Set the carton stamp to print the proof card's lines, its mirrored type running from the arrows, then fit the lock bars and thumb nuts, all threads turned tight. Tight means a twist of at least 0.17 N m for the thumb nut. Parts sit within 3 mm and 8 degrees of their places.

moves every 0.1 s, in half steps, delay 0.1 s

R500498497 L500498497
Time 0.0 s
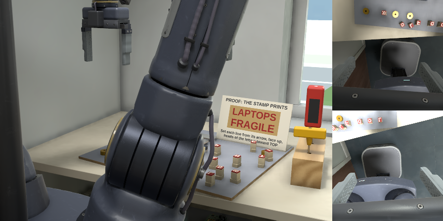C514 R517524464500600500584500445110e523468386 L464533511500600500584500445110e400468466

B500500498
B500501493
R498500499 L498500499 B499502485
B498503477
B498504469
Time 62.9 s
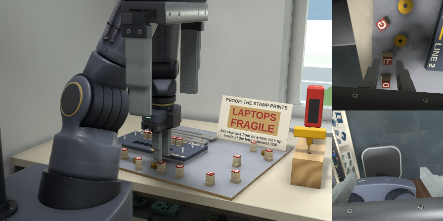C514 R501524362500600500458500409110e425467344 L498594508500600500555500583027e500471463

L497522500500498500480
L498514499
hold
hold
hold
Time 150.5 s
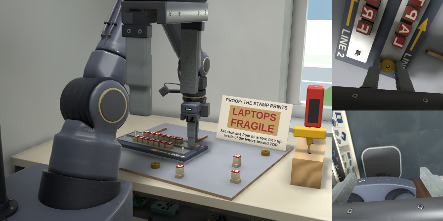C514 R501524362500600500458500409110e425467344 L520597546500600499529501596024e492479503

hold
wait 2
L497498500500548500500
L497498500500596500500
L497498500500616500500
L497498500500618500500
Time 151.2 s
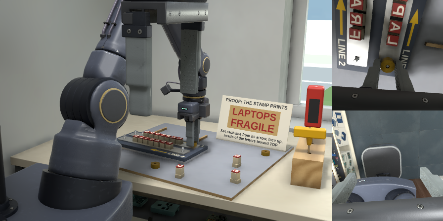C514 R501524362500600500458500409110e425467344 L520597546500600499558501582024e491479503

L497498500501616498500
L497498500500618497500
L497498500498618499500e483502511
L497498500501618498500
L497498500501620498500
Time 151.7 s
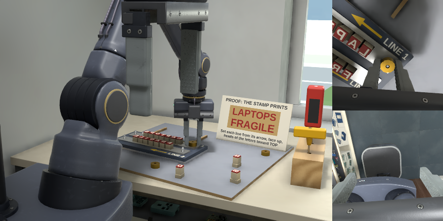C514 R501524362500600500458500409110e425467344 L520597546500600499599500490024e488479505

L497498500501620498500
L497498500498620499500
L498498499498618499500
L498498499498616499500
L498498499500616497500e481504513
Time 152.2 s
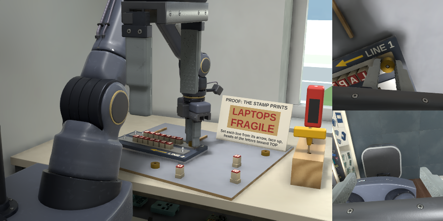C514 R501524362500600500458500409110e425468344 L519597546500600499538500408024e485480507

L498498499500618497500
L498498499498618499500
L498498499500620500500
L498498499500618500500
L498498499498620499500
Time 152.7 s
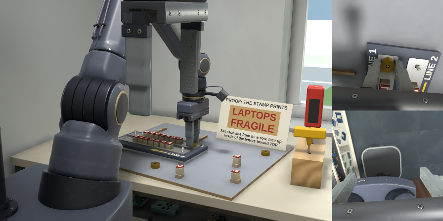C514 R501524362500600500458500409110e425468344 L519597546500600499439500421024e481480510

L498498499498618499500
L498498499498620499500e480506515
L498498499501618498500
L498498499500618497500
L498498499500614497511
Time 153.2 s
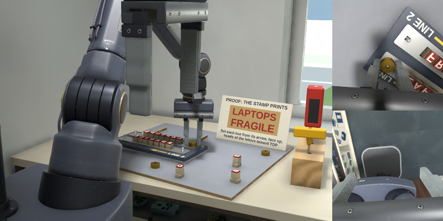C514 R501524362500600500458500409110e425468344 L520597546499600499401500515024e477482513

L498498499500584497500
L498498499500548497500
L498498499500520500500
L497500497500506500500
hold
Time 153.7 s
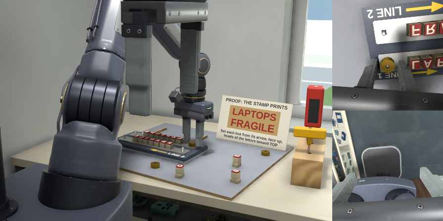C514 R501524362500600500458500409110e425468344 L520597546500600499429500571035e474482515

hold
hold
hold
L497498500500452500500
L497498500500404500500
L500498500500382500500e513494490
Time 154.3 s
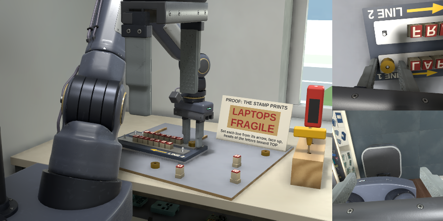C514 R501524362500600500458500409110e425468344 L519597546500600499422500562035e475482514

L498498499500382500500
L498498499500380500500
L498498499500382500500
L498498499500380503500
L498498499500380503500
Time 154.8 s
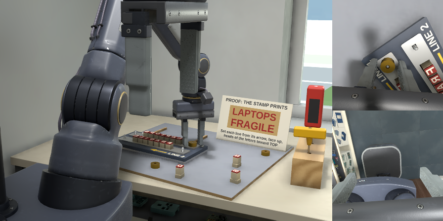C514 R501524362500600500458500409110e425467344 L520597546501600499407500462035e479481511

L498498499500380500500
L498498499500382500500
L497498500500382500500e508498494
L498498499500380500500
L496498499500382500500
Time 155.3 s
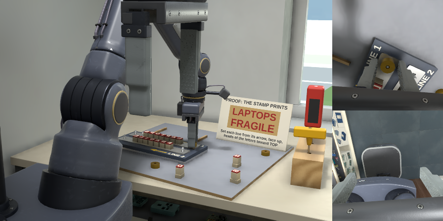C514 R501524362500600500458500409110e425467344 L520597546500600499489499401035e483480509

L498498499499384502500
L498498499499382502500
L498498499500380500500
L498498499502380501500
L498498499500380500500
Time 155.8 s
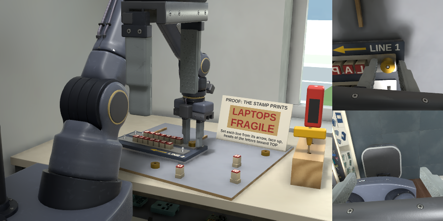C514 R501524362500600500458500409110e425468344 L520597546500600499581499442035e487479506

L498498499500382500500e507500495
L497498500500382500500
L497498497499380502500
L498498499500382500500
L498498499500380500500
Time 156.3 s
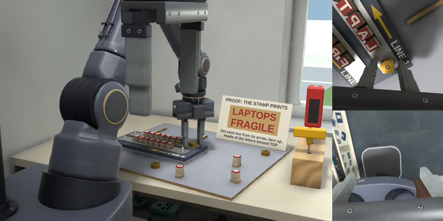C514 R501524362500600500458500409110e425468344 L519597546500600499590500544035e489479504

L498498499500386500478
L498498499500418500500
L497498500500454500500
L497498500500480500500
hold
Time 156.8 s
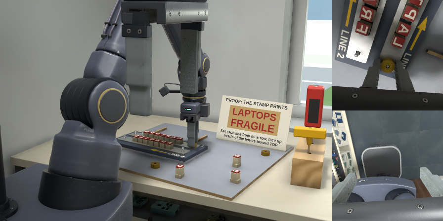C514 R501524362500600500458500409110e425468344 L520597546500600499529501596024e492479502

hold
hold
hold
L497498500500548500500
L497498500500596500500e485500511
L497498500500618500500
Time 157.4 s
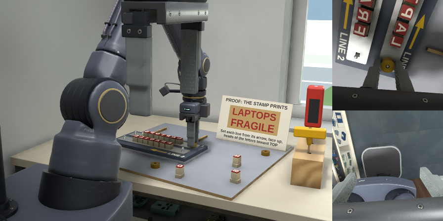C514 R501524362500600500458500409110e425468344 L520597546500600499546501589023e492479503

L497498500501618498500
L497498500501616498500
L497498500501620498500
L497498500501620498500
L497498500500620497500
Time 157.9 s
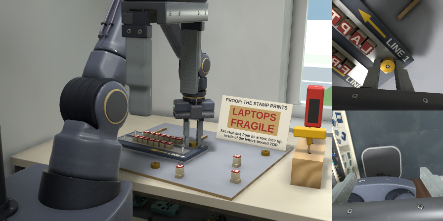C514 R501524362500600500458500409110e425467344 L520597546500600499600500502023e489479505

L497498500498616499500
L497498500501620498500e483502511
L497498500501618498500
L497498500500620497500
L498498499498620499500
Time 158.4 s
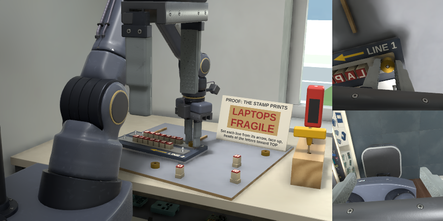C514 R501524362500600500458500409110e425467344 L519597546500600500551500414023e485480507

L498498499500620500500
L498498499500618500500
L498498499498620499500
L498498499498618499500e481504513
L498498499498618499500
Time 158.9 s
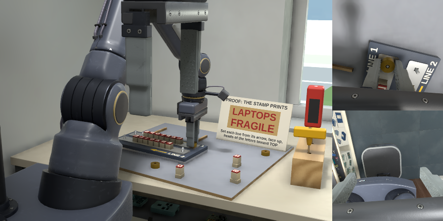C514 R501524362500600500458500409110e425467344 L519597546500600499450499414023e482480509

L498498499498620499500
L498498499500618497500
L498498499500618497500
L498498499501618498500
L498498499501618498500e479508516
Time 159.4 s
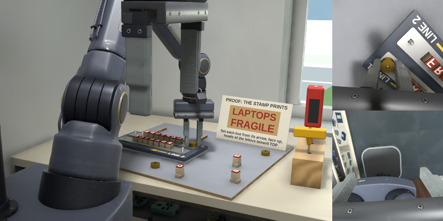C514 R501524362500600500458500409110e425467344 L520597546500600499400500503023e478481512

L498498499500612497512
L498498499498584499500
L498498499500548500500
L498498499501520498500
hold
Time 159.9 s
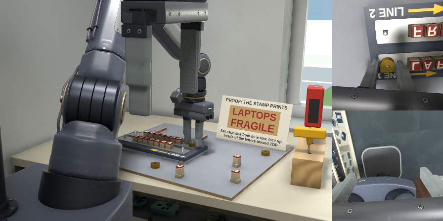C514 R501524362500600500458500409110e425467344 L520597546500600499427500568035e474483515

hold
hold
hold
L497500497500452500500
L497500497499404502500
L498498499500384500500
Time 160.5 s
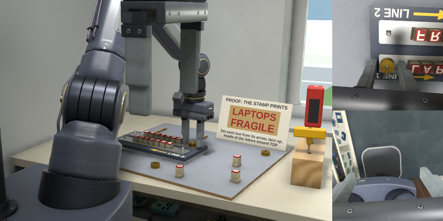C514 R501524362500600500458500409110e425467344 L519597546500600499415500552035e475482515

L499496502500380500500
L498498499500382500500
L498498499500382500500
L498498499499384502500
L498498499499380502500e511498493
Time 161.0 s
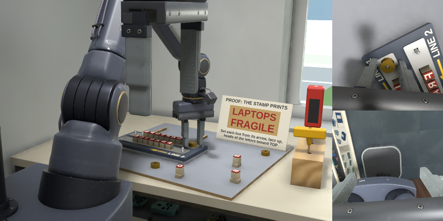C514 R501524362500600500458500409110e425467344 L519597546500600499413500450035e480481511

L498498499502380501500
L497498500502382501500
L498498499500382500500
L498498499500382500500
L498498499500380500500
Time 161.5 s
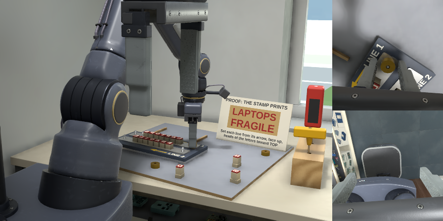C514 R501524362500600500458500409110e425467344 L520597546500600499502499400035e483480509

L498498499500382500500
L497498497499382502500
L497498497499380502500e507500495
L497498500500382500500
L497498500500382500500
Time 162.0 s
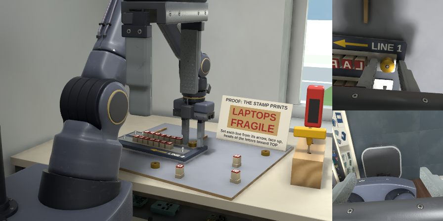C514 R501524362500600500458500409110e425468344 L520597546500600499589500454035e487480506

L498498499500380500500
L498498499500380500500
L498498499500380500500
L498498499500384500500
L498498499499380502500
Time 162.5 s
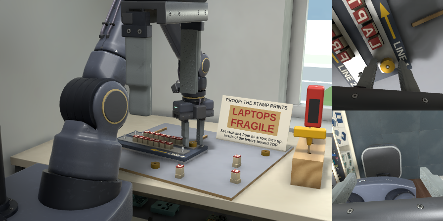C514 R501524362500600500458500409110e425468344 L520597546500600499583500555035e490479504

L498498499499386502478
L497498500502418501500e504500498
L497498500502454501500
L497498500500480500500
hold
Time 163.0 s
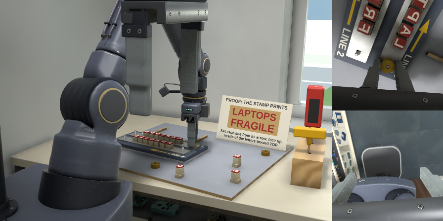C514 R501524362500600500458500409110e425467344 L519597546500600499525501597024e492479503

hold
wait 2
L498498499501546498500
L498500499501594498500
L498500499500614500500
L498500499498618499500
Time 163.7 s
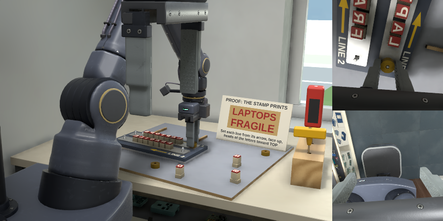C514 R501524362500600500458500409110e425467344 L519597546500600499553501585023e491479503

L498500499498616499500
L498500499498620499500
L498500499501618498500
L498500499500616497500
L498500499498618499500e483502511
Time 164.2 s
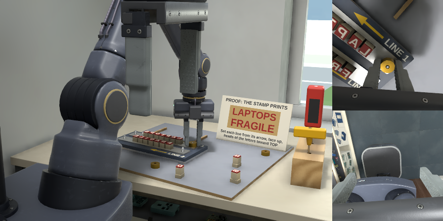C514 R501524362500600500458500409110e425467344 L520597546500600499600500496023e489479505

L498498499498616499500
L498498499500620497500
L498500499500618497500
L498500499500620497500
L498500499500618500500
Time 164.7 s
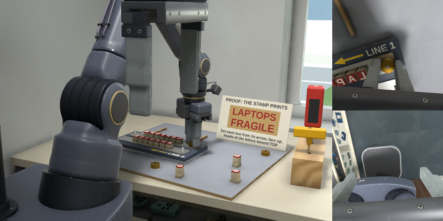C514 R501524362500600500458500409110e425468344 L520597546500600499545499411023e485480507

L498500499500616500500
L497498500498618499500e481504513
L497500500498618499500
L497500500498614499500
L497498500501586498500
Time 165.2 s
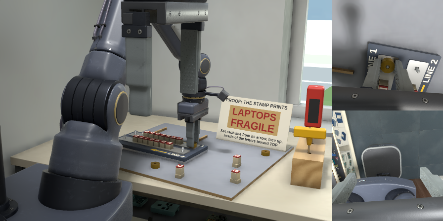C514 R501524362500600500458500409110e425468344 L520597546500600499444499417023e481481510

L497498500501560498500
L497498500500546500500
L497498500500542500500
L497498500500542500500
L497498500500540500500
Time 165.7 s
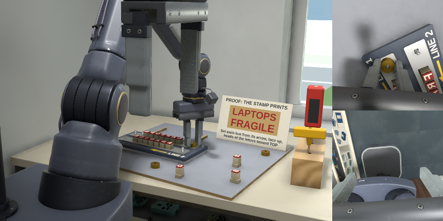C514 R501524362500600500458500409110e425468344 L520597546500600499408500461023e480481511

L498498499500532500500
L498498499500522500500
L498498499500494500500
hold
hold
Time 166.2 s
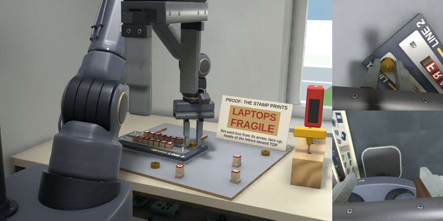C514 R501524362500600500458500409110e425468344 L520597546500600499402499480023e479481512

hold
hold
L498498499500498500512
hold
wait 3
L497498500500498500500
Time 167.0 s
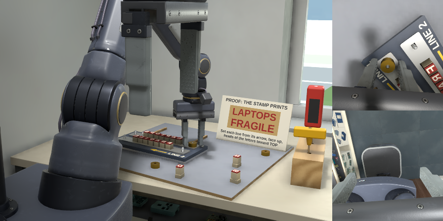C514 R501524362500600500458500409110e425468344 L520597546500600499403499477035e479481512

L497494500
L497486497
L490474497500492500500
L469466497500474500500
L442466498500448500500
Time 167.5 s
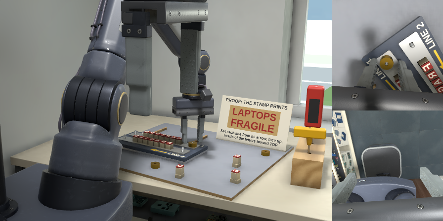C514 R501524362500600500458500409110e425468344 L518594546500600499404499472035e479480510

L413482495500422500500
L393496494500404500500
L383500493502394501500
L383500493502392501500
L384500492500394500500e505490475
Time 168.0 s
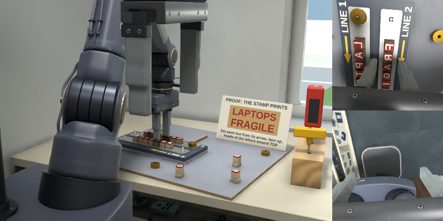C514 R501524362500600500458500409110e425468344 L494591545500600500451500413035e476473499

L383500493500394500500e507494485
L387500494500398500500e504498495
L390502494500402500500e500502506
L406502494499414502500
L426500495499432502500
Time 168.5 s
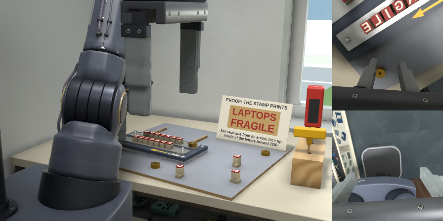C514 R501524362500600500458500409110e425468344 L465591543501600500541500409035e476471496

L449500496500454503500
L469500497502474501500
L487500500500490500500
hold
L498498499
